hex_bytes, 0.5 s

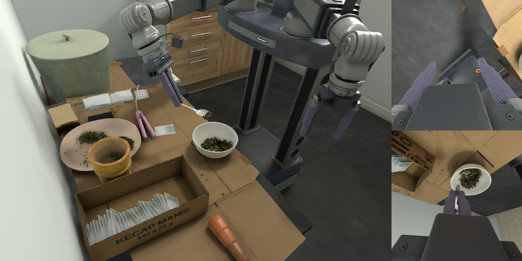R -37 403 601, 44 88 -19, 40 0 91, 5. L 356 432 512, 0 100 0, -99 0 10, 80. Camera 608, 2 65 76, 100 -4 0

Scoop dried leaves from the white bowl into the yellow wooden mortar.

B944B263392982DA34ECF7F9800806800800800000
